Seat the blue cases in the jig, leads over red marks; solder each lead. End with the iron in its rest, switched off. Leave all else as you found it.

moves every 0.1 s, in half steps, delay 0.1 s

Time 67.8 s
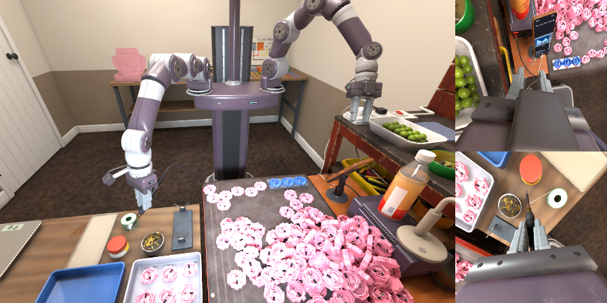C532 R434634368492599489419500558017e450536430 L618577417491587451402500518030e587487487

hold
hold
hold
hold
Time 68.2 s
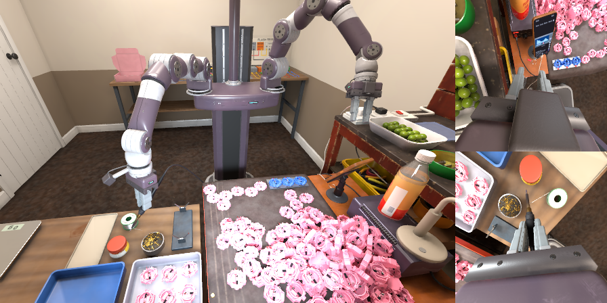C532 R434634368492599489419500558017e450536430 L618577417491587451402500518030e587487487

hold
hold
R505506509
R510518516
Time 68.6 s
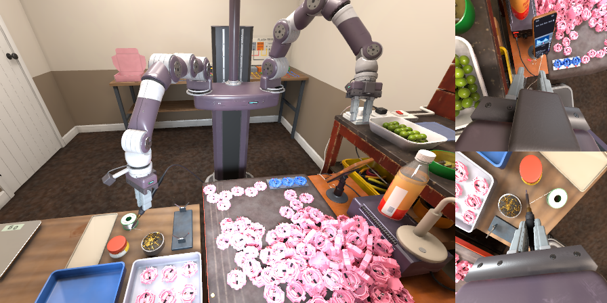C532 R434635368492599489419500558017e450536430 L618577417491587451402500518030e587487487

R515526523500498498500
R516528527
R512524524
R509518518
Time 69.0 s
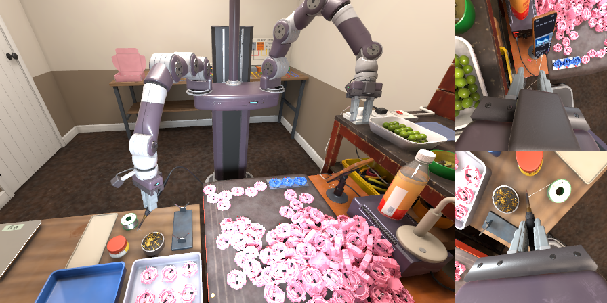C532 R437640373493599489418500558017e451536430 L618577417491587451402500518030e587487487

R506512513
R503508509
hold
hold
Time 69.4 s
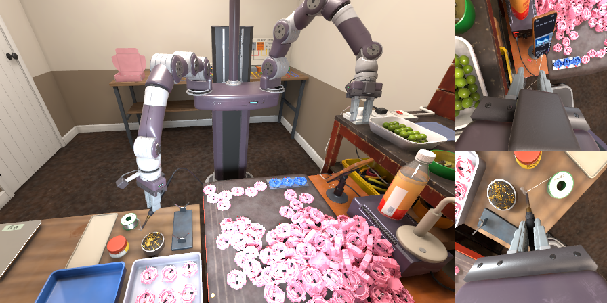C532 R438643374493599489418500558017e451536429 L618577417491587451402500518030e587487487

hold
hold
hold
R501498504
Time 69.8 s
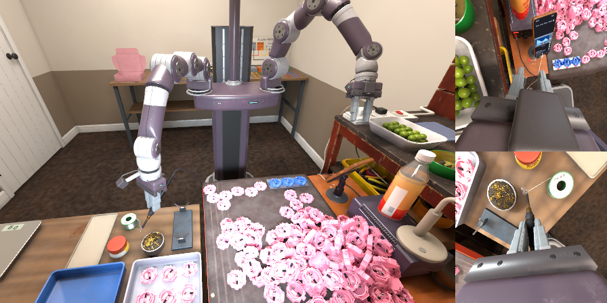C532 R438643374493599489418500558017e451536429 L618577417491587451402500518030e587487487

hold
hold
hold
hold
